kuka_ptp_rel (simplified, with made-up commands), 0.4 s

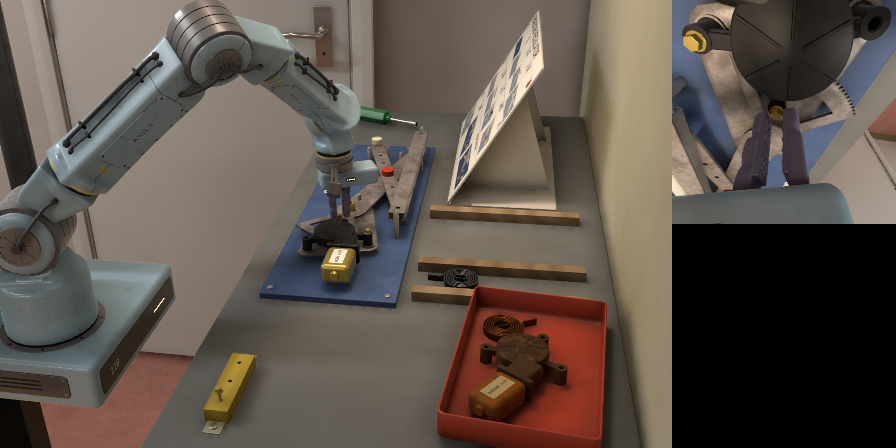R joints -11 44 41 100 -53 59 -61, 472 326 56, 0 0 -100, -91 -41 0, 12. Torso joints 573. Base. Camera 769 -1006 727, -19 87 -46, 98 20 -4

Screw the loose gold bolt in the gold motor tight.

PTP_REL {A1 3.41, A2 1.99, A3 5.32, A4 0.23, A5 -5.52, A6 2.72, A7 -33.09}
